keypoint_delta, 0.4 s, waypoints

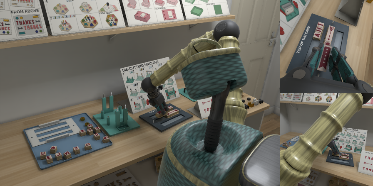R 162 828 1433, 41 85 34, 65 0 -76, 26. Camera 914, 1 45 89, 100 -3 0

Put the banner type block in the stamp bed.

R510520489501496501467501540
